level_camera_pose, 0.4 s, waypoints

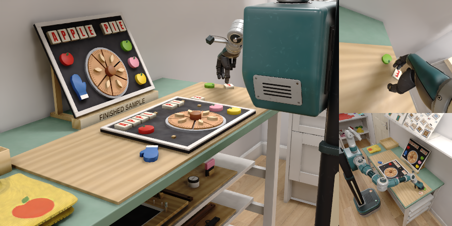R 207 418 1749, -1 100 2, -20 -3 98, 54, tips 15 12 125, 23 81 126, 6 82 126, -10 40 66, -22 39 59. Base. Camera 480, -1 30 95, 100 2 0
R552605687499600502480497598054t500500500i500500500m500500500r500500500l500500500 B500500500

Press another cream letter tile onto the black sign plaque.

R559606696500600503490497599054
